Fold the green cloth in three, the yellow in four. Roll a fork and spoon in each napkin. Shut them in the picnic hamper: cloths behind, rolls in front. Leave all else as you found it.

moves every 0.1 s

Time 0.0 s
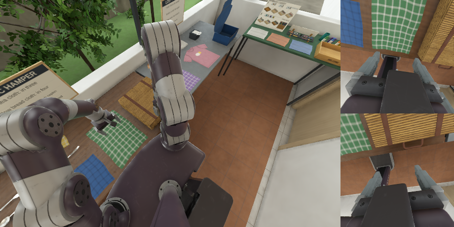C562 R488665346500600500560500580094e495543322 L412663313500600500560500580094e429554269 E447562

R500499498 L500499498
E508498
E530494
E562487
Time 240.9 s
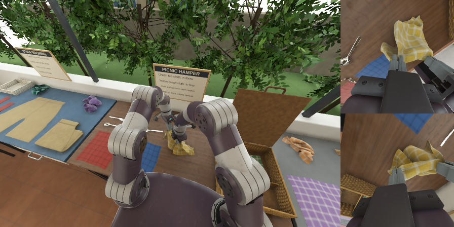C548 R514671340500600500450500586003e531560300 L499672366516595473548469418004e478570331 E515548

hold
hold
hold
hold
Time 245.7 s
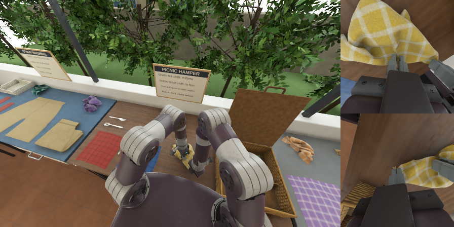C548 R539703303500600499449500586003e537577309 L524709328514596476548472417005e502588323 E515548

L500499499500500500505
hold
hold
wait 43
L500500500500500500506
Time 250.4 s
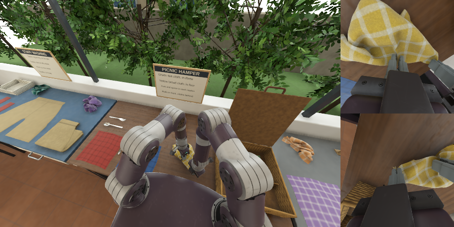C548 R539703303500600499449500586003e537577309 L524709328514596476548472417010e502588323 E515548

hold
hold
hold
L499499499501500500506
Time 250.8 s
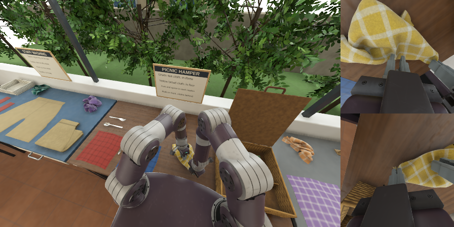C548 R539703303500600499449500586003e537577309 L524709328514596476548472417016e502588323 E515548

hold
L499495501501498500505
L498485505501494502500
L495479508502491504500
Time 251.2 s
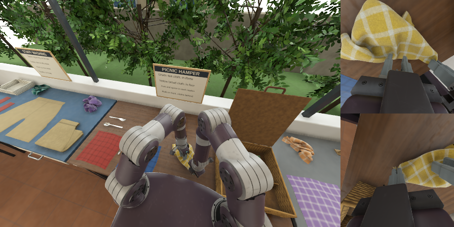C548 R539703303500600499449500586003e537577309 L524706329514597478552474419027e501585322 E515548

L493481511502488505500
L492486514502486505500
L493492516502483505500
L493496518503481505500
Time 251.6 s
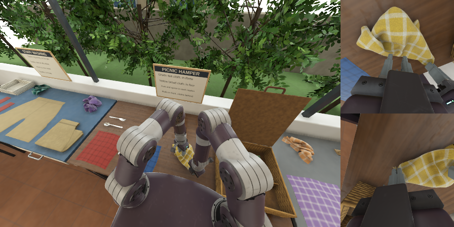C548 R539703303500600499449500586003e537577309 L521700335511598483569480430027e499579323 E515548

L493498520503481505500
L492498520503481505500
L493499520503481505500
L493499518503481505505
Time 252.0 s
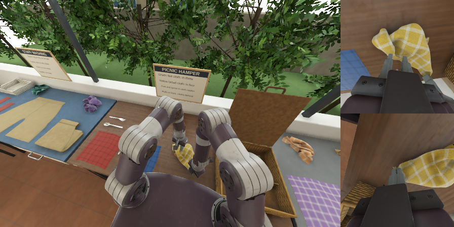C548 R539703303500600499449500586003e537577309 L518700344507599489587488452027e498579326 E515548

L494499517503481505500
L494500515502480504500
L494502513502480503500
L494504512503480502500
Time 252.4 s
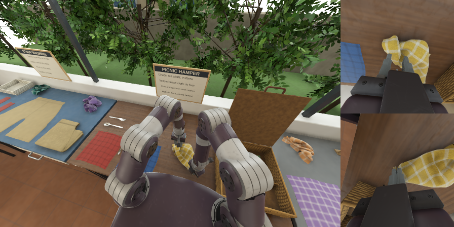C548 R539703302500600499449500586003e537577309 L515700351504600494597495478032e498580328 E515548

L494506512503480502500
L494509511502481502500
L495510510502481502500
L496510508502482502500
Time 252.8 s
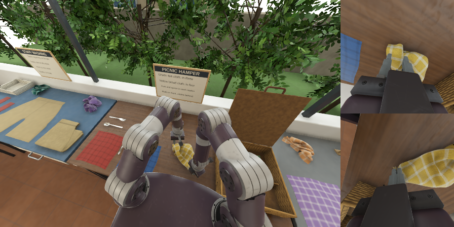C548 R539703302500600499449500586003e537577309 L513704356502600497600498506032e497583331 E515548

L496509506503484502500
L497507504502488501500
hold
hold
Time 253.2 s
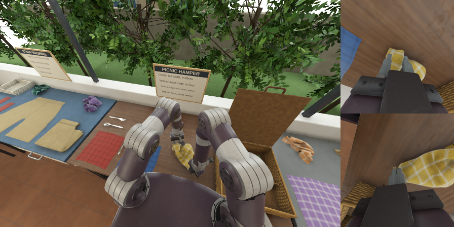C548 R539703302500600499449500586003e537577309 L512707358501600500597500523032e497586332 E515548

hold
L498502499
L496504500
L494508501
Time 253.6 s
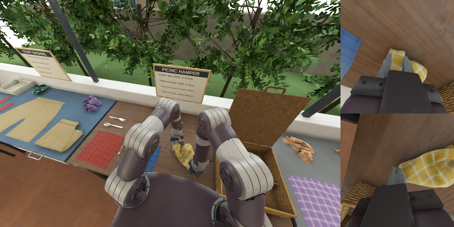C548 R539703302500600499449500586003e537577309 L511709358501600500597500523032e497587333 E515548

L493510502
L494514501
L496516500
L498516499
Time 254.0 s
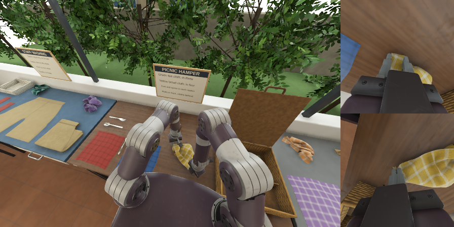C548 R539703302500600499449500586003e537577309 L509715359500600500597500523032e496592335 E515548

L499514499
L500511499
L500508500
L500506500
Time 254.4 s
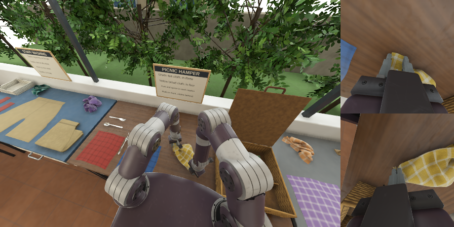C548 R539703303500600499449500586003e537577309 L509719359501600500597499523032e497596336 E515548

hold
L500503499
hold
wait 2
L500503499500500501494
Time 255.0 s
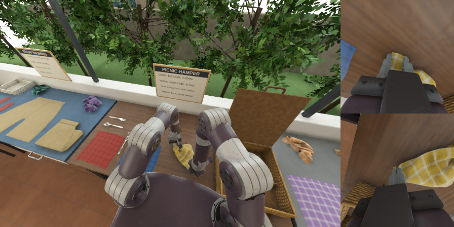C548 R539703303500600499449500586003e537577310 L509719359501600500597499523032e497597337 E515548

hold
L499503499
hold
L499503499500500501496
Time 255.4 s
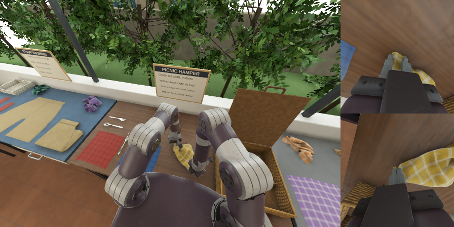C548 R539703303500600499449500586003e537577310 L509719359501600500597499523026e497597337 E515548

hold
hold
hold
L498503498501500500494
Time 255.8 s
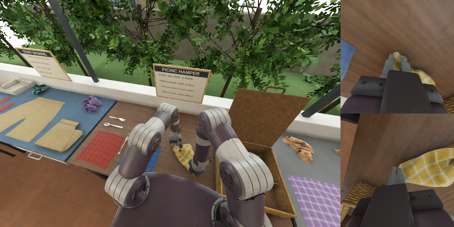C548 R539703303500600499449500586003e537577310 L509719359500600500597500523022e497597336 E515548

hold
L498503498500500501500
hold
L498503498500500501495
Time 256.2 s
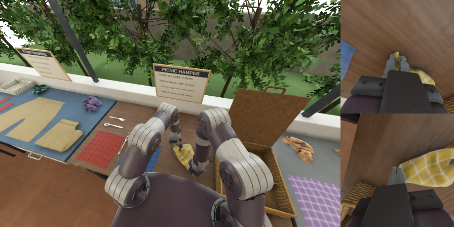C548 R539703303500600499449500586003e537577310 L509719359501600500597499523017e497596336 E515548

hold
hold
hold
L499503498499500501494
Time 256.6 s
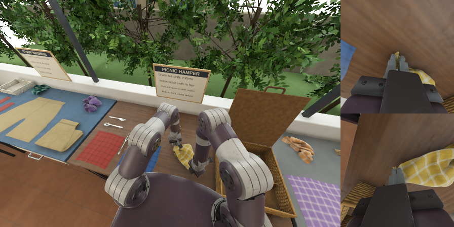C548 R539703303500600499449500586003e537577310 L509719359500600500597499523006e497596336 E515548

L499503498499500501494
L499503499500500500500
hold
hold
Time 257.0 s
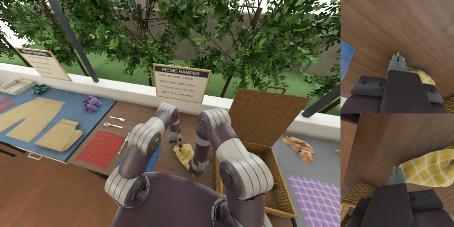C548 R539703303500600499449500586003e537577310 L509719359501600500597499523006e497596336 E515548

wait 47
R500498499 L499501498
R500492499e499493500 L499496498e502495501
R500484499e499485500 L500487499e502487501
R500477499e499478499 L500477499500500500495e501479500
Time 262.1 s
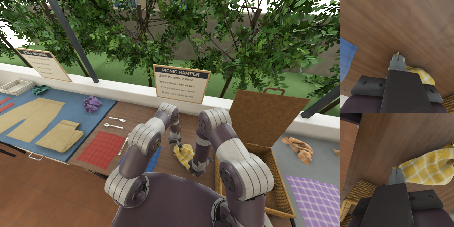C548 R539703302500600499449500586003e537577309 L509720359500600500597500523004e497597336 E515548

R500473498e500473498 L500472498e500474499
R500472499e500473498 L500472499e500474499
R500475500e500476500 L500475499e500477500
R500477500e500478501 L500477500e500478500
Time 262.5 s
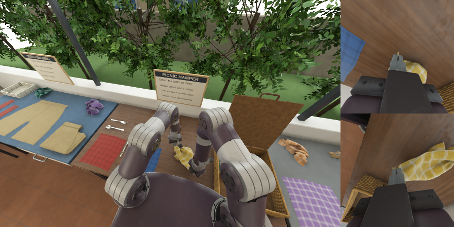C548 R539701302500600499449500586003e537575308 L509718359500600500597500523003e497596336 E515548

R500481499e499481502 L500480500e501480501
R500487499e498488504 L500486499e501487501
hold
hold
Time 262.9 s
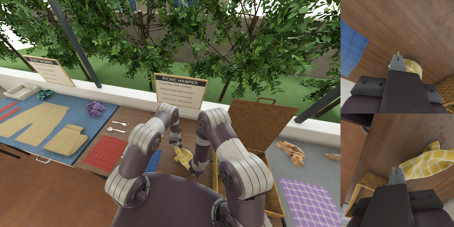C548 R539703302500600499449500586003e537577309 L509720359500600500597500523003e497597336 E515548

hold
R500499499501500500500
R500499499
R500497499 L499497499
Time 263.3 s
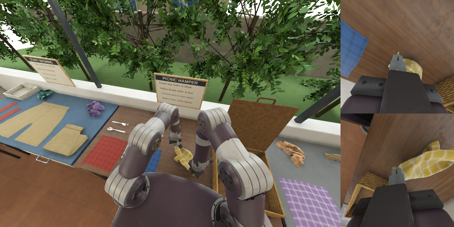C548 R539703302500600500449500586003e537577309 L509720359500600500597500523003e497597336 E515548

R499494499 L498492499501499500500
R498488499 L497485499501498500500
R497482498 L496476500500497500500
R496477498 L494469500500496500500
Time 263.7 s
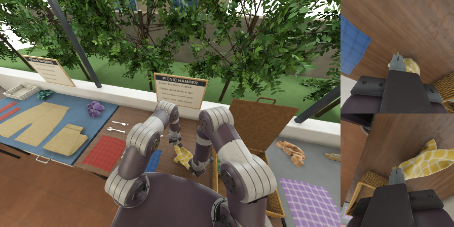C548 R538698302500600500449500586003e537572306 L507714359500600500597499525003e496591335 E515548

R496474498 L493466500500496500500
R496473498 L494465499500495501500
R496473499 L494465500499495501500
R496473499 L493465500499496500500
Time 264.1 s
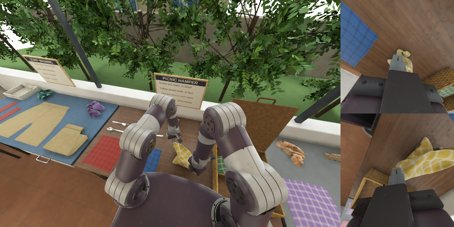C548 R537687302500600500449500586003e537561299 L505700359500600501595500532003e492579332 E515548

R496473499 L493466500500496500500
R496474499500501499500 L494467500500496500500
R496478498 L495472499500496501500
R495482498500500500500 L496476499500497501500
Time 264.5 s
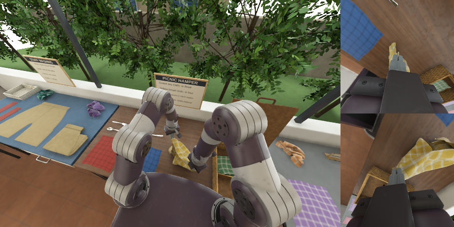C548 R535677302500600501450500587003e539551290 L502687359500600501593500537003e488568327 E515548

R497483498 L496477500500497500500
R498479499500500500500 L495472500500496500500
R497475499 L494468500500496500500
R495473498 L493465500500496500500
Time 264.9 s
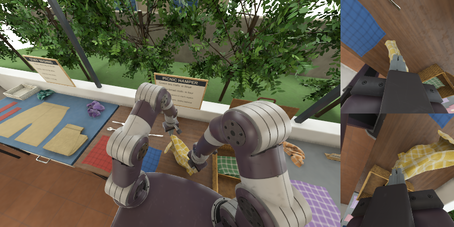C548 R534668301501600501450500587003e541545281 L500675360500600501591500542003e485560322 E515548

R495473498 L493465499499496500500
R496473498 L493465499499496500500
R496473499e506485482 L493466500500496501500e494491492
R496474499e506488480 L494467500500496501500e492484485
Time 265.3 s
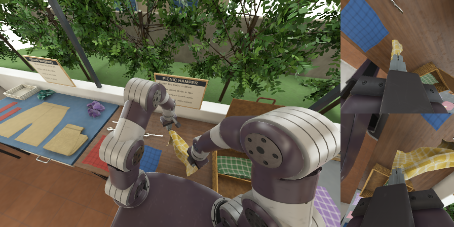C548 R532657302501600501450500587003e544539271 L497661360500600500589500547003e480553316 E515548

R496477498 L494469499500496500500e492485486
R497482498 L495476499e493489489
R498487498e505498488 L497483499500498500500
R499494499 L499492499
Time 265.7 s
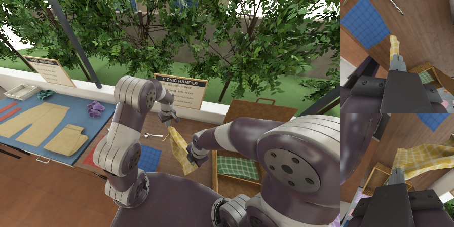C548 R531650301501600501450500587003e546536265 L496651361500600500587500550003e477548311 E515548

R499498500500500501500
R500499500 L500499500
hold
hold
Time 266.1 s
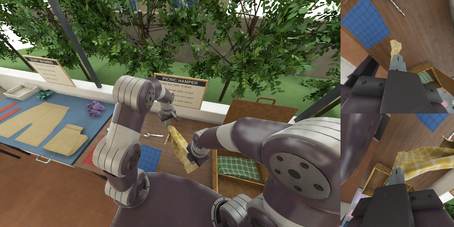C548 R531649301500600501450499587003e547536263 L495650361500600500586500550003e477548310 E515548

hold
hold
hold
hold
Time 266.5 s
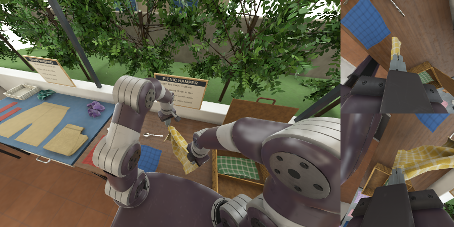C548 R531649301500600501450499587003e547536264 L495650361500600500586500550003e477548310 E515548

hold
hold
hold
hold
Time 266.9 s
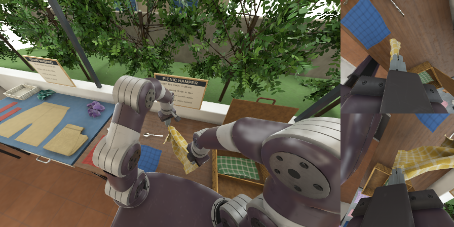C548 R531649301500600501450499587003e547536264 L495651361500600500586500550003e477548310 E515548

hold
hold
hold
hold
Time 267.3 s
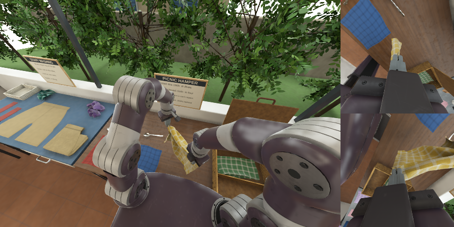C548 R531649301500600501450499587003e547536264 L495651361500600500586500550003e477548310 E515548

hold
hold
hold
hold
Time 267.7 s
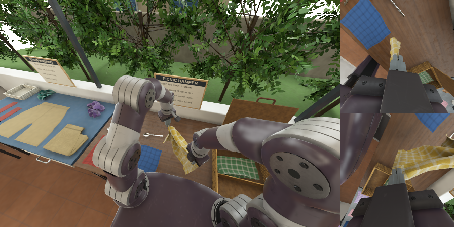C548 R531649301500600501450499587003e547536264 L495651361500600500586500550003e477548310 E515548

hold
hold
hold
hold
